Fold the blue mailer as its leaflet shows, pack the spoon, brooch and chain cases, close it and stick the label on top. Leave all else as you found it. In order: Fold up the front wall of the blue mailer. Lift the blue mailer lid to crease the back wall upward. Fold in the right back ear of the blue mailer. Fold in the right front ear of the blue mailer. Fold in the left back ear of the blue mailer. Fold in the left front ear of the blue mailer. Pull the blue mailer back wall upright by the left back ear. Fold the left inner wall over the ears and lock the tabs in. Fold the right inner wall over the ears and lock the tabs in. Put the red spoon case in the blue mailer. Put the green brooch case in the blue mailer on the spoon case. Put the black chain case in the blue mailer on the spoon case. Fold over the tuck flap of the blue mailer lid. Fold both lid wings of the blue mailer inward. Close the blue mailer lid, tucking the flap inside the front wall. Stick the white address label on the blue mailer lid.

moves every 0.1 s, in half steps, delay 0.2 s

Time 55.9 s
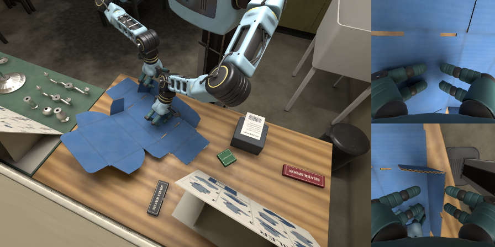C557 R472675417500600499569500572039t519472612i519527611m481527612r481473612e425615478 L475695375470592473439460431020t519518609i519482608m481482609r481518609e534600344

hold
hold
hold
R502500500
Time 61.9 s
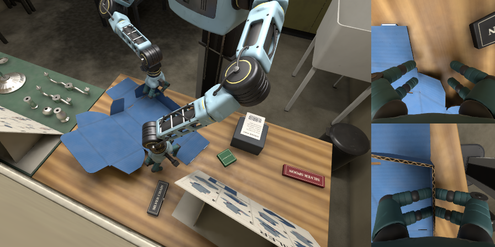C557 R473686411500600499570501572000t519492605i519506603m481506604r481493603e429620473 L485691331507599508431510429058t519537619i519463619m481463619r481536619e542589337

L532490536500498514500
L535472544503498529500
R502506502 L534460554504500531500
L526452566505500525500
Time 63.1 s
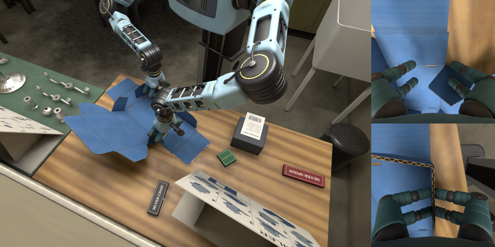C557 R473686411499600499570501572000t519492605i519506603m481506604r481493603e429619473 L484683356494600505431500427058t519537619i519463619m481463619r481537619e548583333

L458532511495502495500
L475520503496500498500r500500501
L511488493500500500500
L547458477504500504500r500501501e556462468
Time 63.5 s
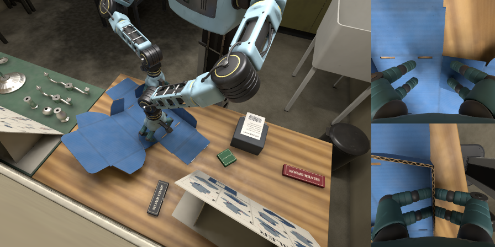C557 R473686411499600499570501572000t519492605i519506603m481506604r481493603e429619473 L476689360499600501431500428058t519537619i519463619m481463619r481535618e536588339

L577444461507500509500r500502501e596448455
L590448454509500509500e614454459
L600456474509500509500r500501500e623460468
L606460503509500507500
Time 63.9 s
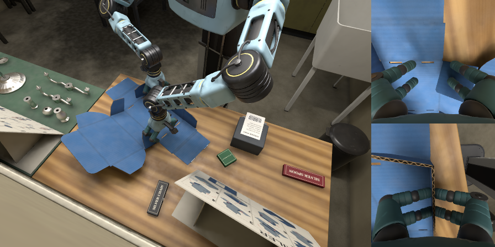C557 R473686411500600499570501572000t519492605i519506603m481506604r481493603e429619473 L483683356496600503431499428058t519537619i519463619m481463619r481536619e541584335

L612462527507500507500e630488493
L612464540507500505500
L602474542500500500500
L588486543495500491500e567504510
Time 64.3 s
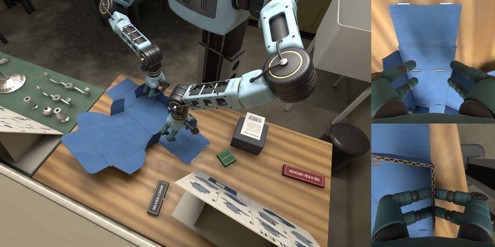C557 R473686411500600499570501572000t519492605i519506603m481506604r481493603e429619473 L500676356491599507431499428058t519537619i519463619m481463619r481536619e562579331

L570498541490500485500e533516508
L554504537486500482500e507522505
L533504524e496514502
L516502514493500493500e494506499
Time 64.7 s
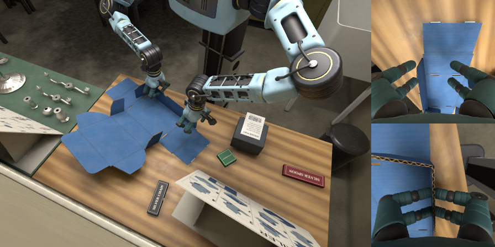C557 R473686411500600499570501572000t519492605i519506603m481506604r481493603e429619473 L514674362495600504431500428058t519537619i519463619m481463619r481536619e576579332

Rt500502500r500509493
hold
hold
L498518502
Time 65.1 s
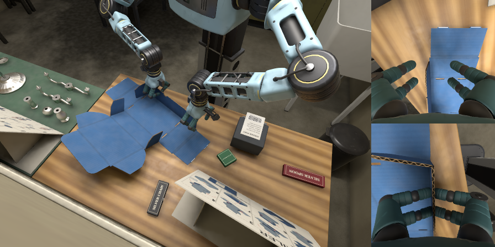C557 R473686411499600499570501572000t519492606i519506603m481506604r481493603e429619473 L517675364499600500431499428058t519537619i519463619m481463619r481536619e576581333

L494536501
L494546501
L494540501
L496534502
L494528499500498500500
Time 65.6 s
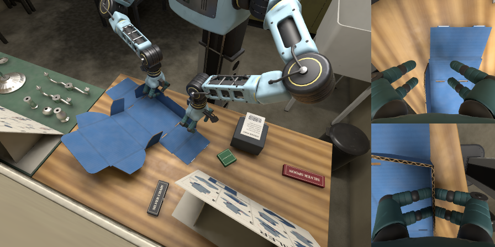C557 R473686411499600499570501572000t519492606i519506603m481506604r481493603e429619473 L517679364500600500431500428058t519537619i519463619m481463619r481536619e573583332

L487520490
L478510479502500502500
L473506477509500509500
L466504478516500518500
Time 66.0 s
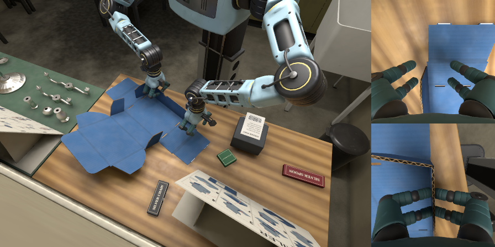C557 R473686411499600499570501572000t519492606i519506603m481506604r481493603e429619473 L515684364500600500431500428058t519537619i519463619m481463619r481536619e570586333

L454506478516500518500
L442508477511500513500
L431508488
L424508499498500500500m500501500
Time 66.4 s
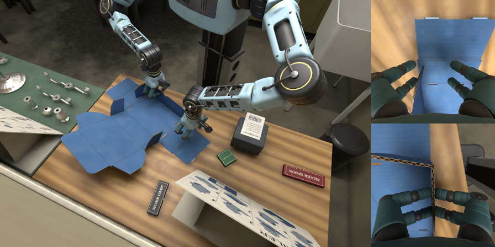C557 R473686411499600499570501572000t519492606i519506603m481506604r481493603e429619473 L510685360493600507431500428058t519537619i519463619m481463619r481536619e571586333

L425508517495500495500
L430510534493498493500
L442510549491498493500e412518514
L454508561489500491500
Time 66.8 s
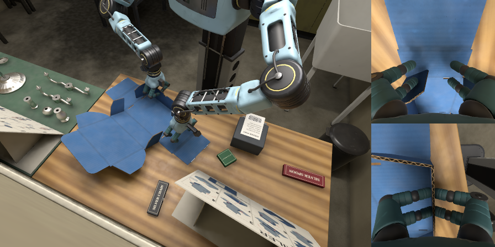C557 R473686411499600499570501572000t519492606i519506603m481506603r481493603e429619473 L498687359492599508431500428058t519537619i519463619m481463619r481536619e561588333

L471506561491500493500m500501500
L483504556491500493500
L492502547
L499498528
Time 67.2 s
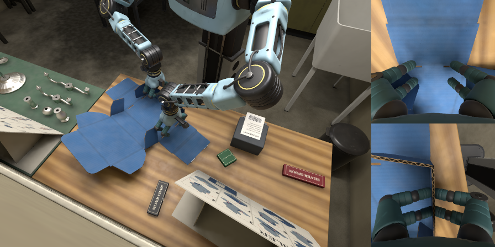C557 R473686411499600499570501572000t519492606i519506603m481506603r481493603e429619473 L490688367497600503431500428058t519537619i519463619m481463619r481536619e548591335

Rr500509494 L512492481502500500500
Ri500492493m500490491 L528482431505500505500
L547456407505500507500m500499500
L559432410505496509500m500499500
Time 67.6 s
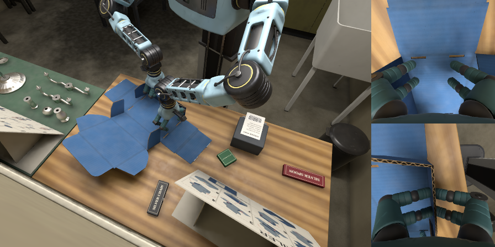C557 R473687412499600499569501572000t519492606i519506603m481507604r481494603e429619473 L489688372499600501431500428058t519537619i519463619m481465619r481536619e544592337

L567416425504482504500
L570416436502464500500
L570440440500444498500
L567470444500430496500
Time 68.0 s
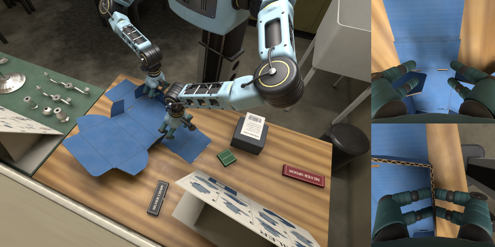C557 R473687411499600499569501572000t519492606i519506603m481507604r481494603e429619473 L497679358495600504433500426058t519537619i519463619m481464619r481536619e561584332

L565494445501420494500e567486510
L563506447501416494500
L560510449501416494500
L560510449498416496500
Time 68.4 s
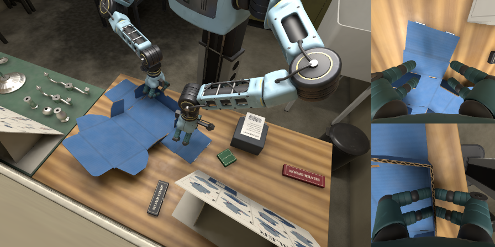C557 R473687411499600499569501572000t519492606i519506603m481507604r481494603e429619473 L508672348495600503463501407058t519537619i519463619m481464619r481536619e577580333

L560510451498416496500
L560510449498416496500
L560512449501416494500
L560514449501416494500
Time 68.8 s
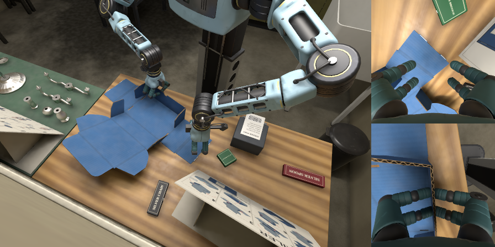C557 R473687411499600499569501572000t519492606i519506603m481507604r481494603e429619473 L518674339496600501510501401058t519537619i519463619m481464619r481536619e586579335

L556526454500422496500
L549540460500430496500
L536554472498450498500
L520560484498472498500e477514491
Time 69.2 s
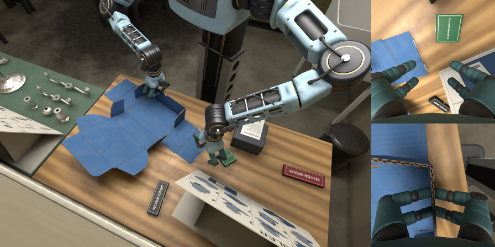C557 R473687411499600499569501572000t519492606i519506603m481507604r481494603e429619473 L528676330499600500555501417058t519537619i519463619m481464619r481536619e592579338

L509546495
hold
hold
L502500502500500500500
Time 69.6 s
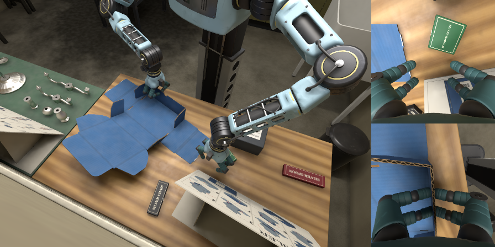C557 R473687411499600499569501572000t519492606i519506603m481507604r481494603e429619473 L532686326500600500572500431058t519537619i519463619m481464619r481536619e590581337

hold
hold
hold
R498498504495500491500 L502500504500498500500
R495490505488500484500 L505500509
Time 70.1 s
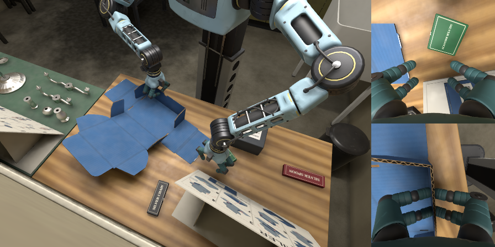C557 R473687411499600499569501572000t519492606i519506603m481507604r481494603e429619473 L533686326500600500572500431058t519537619i519463619m481464619r481536619e590582337

R493486509482500478500 L509500511500496500500
R490482513479500473500 L511498513500496500500
R488482515477500473500m500489490 L511498513500494500500
R488484513479502475500 L506498515
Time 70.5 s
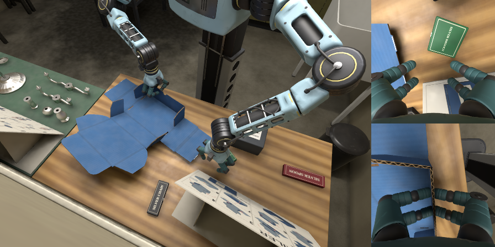C557 R472685412507600493569500572000t519492606i519506603m481507604r481494604e427618477 L534687327500600500573500432058t519537619i519463619m481464619r481536619e590582337

R491488509484502482500 L491498521
L474498529500498500500
L461498538
R500502500500500498500 L459496539
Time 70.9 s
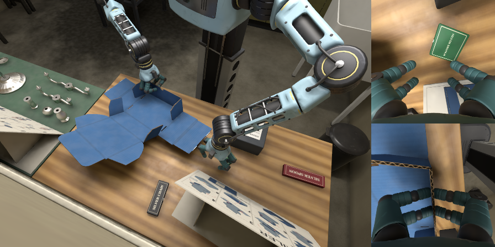C557 R471683413519597482570499572000t518492606i519505603m481507605r481494604e424614487 L534687330500600500575500434058t519537619i519463619m481464619r481536619e592581338

R502506500504500502500 L468480532
R506510499507500507500i500493494m500489488r500509491 L480464520
R508512497512500514500 L486462514
R511514493516500518500 L486472514i500501500
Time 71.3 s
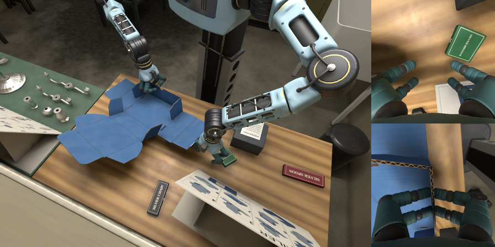C557 R471683413519597483570499572000t519491606i519505603m481507605r481494604e423613488 L528685335500600500575500434058t519537619i519463619m481464619r481536619e588583336

R511516493519500522500 L480484518
R511518493519500522500 L471490525
R511520493521500525500 L464490532
R511522493521500525500 L457484539
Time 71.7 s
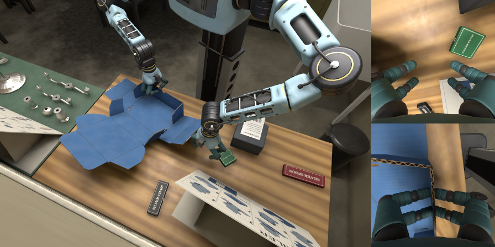C557 R472685412509599492570500572000t518492606i519505603m481507604r481494603e425616481 L525681338500600500575500434057t519537619i519464619m481464619r481536619e588582336

R508516497516500518500 L450472546i500499500
Ri500493495m500490490r500509494 L446464550e453498486
L448468544
R502510500t500506495m500492496r500508497 L457476537
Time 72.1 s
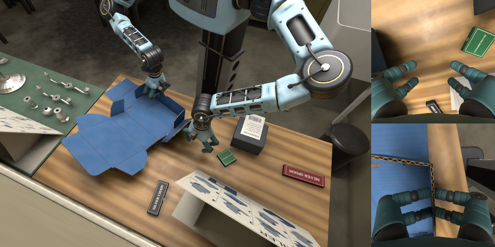C557 R473687411497600502570501572000t519492606i519505603m481506602r481493602e430620471 L518678344500600500575500434056t519537619i519464619m481464619r481536619e583583335

L466484528
L480490520
R502508500 L513510489i500498500
R502508500500500498500 L554534456
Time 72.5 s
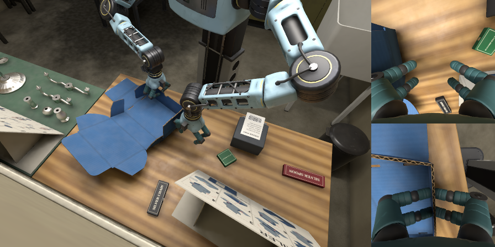C557 R473687411496600502569501572000t519492605i519506603m481506603r481493602e430620470 L511674350500600500575500434057t519537619i519464619m481464619r481536619e577582333

R500506502498500498500t500505497 L580562433
R500506502498500498500 L589574426
R500504502498500496500 L592550424
R500504502498502496500 L585510430
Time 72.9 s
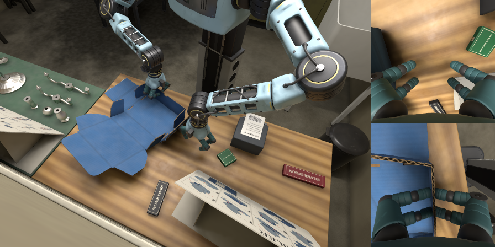C557 R473687411498600501569501572000t519492605i519506603m481507603r481493602e430620471 L519680343500600501575501434058t519537619i519463619m481464619r481536619e581583334

L558450451i500501500
R500504504 L519406476500500498500t500492494i500508494m500507494r500493494
Rm500491493r500508495 L464398496505500493500e495470493
L417416504514500488500i500507494m500506494r500493494e431482468
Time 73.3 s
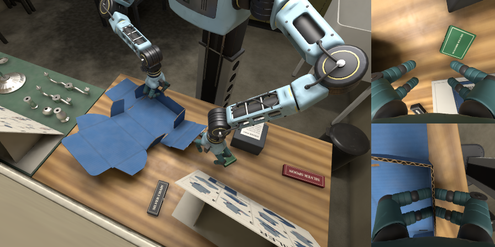C557 R473687411500600500570500572000t519492605i519506603m481507604r481493603e429619472 L531680332499600501575501434057t519536619i519463619m481464619r481536619e591581338

L380446506518500482500t500496496i500505496m500504496r500495496
L360468506523500479500t500498499i500503499m500503499r500497499
L354482507525500479500t500493497i500510496m500510496r500490496
Rt500504498r500509494 L352486511524500481500t500498499i500504499m500504499r500496499
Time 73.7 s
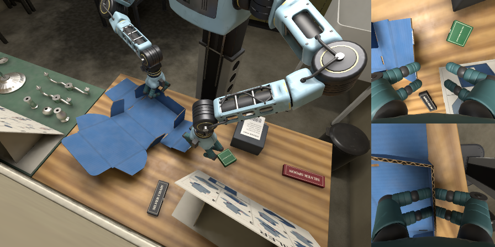C557 R473687411500600500570500572000t519492605i519506603m481507604r481493603e429620472 L518668332506600507576500434039t519527612i519472612m481472612r481528612e586578335

L353494517522500482500t500494497i500509496m500509496r500491496
L358504523520500484500t500503500i500496500m500496500r500504500
L381520534513500489500i500495501m500495501
L406534541507500495500e384534541
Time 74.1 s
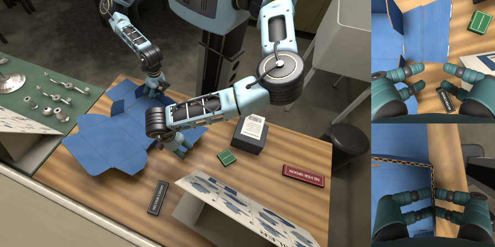C557 R473687411500600500570500572000t519492605i519506603m481507604r481493603e429620472 L495666334518596521576500434027t519522610i519480610m481480610r481520610e557581332

L435540543
L453538539
Ri500493495m500490492 L473526525
L486512514
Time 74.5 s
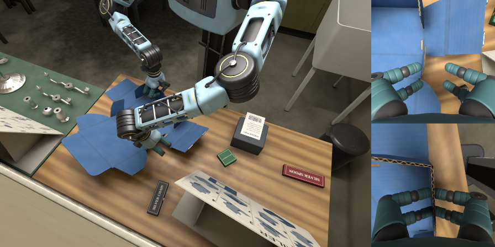C557 R473687411500600500570500572000t519492605i519506603m481507604r481493603e429619472 L479671340523594526575500434036t519526610i519474611m481474611r481526610e537587338

hold
L500500502500500500500
hold
hold
